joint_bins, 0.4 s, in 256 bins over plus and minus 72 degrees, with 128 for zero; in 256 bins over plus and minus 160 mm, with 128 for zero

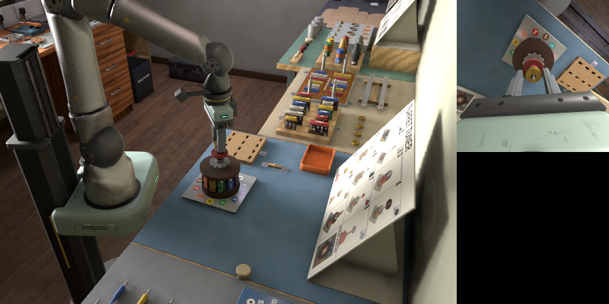R joints 28 -9 20 124 4 64 152, 363 -29 159, 1 0 -100, -32 95 0, 38. Torso joints 371. Base. Camera 433 -862 703, -5 82 -57, 100 5 -1

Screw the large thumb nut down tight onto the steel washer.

119 129 120 128 127 128 53 87 128 128 128 128
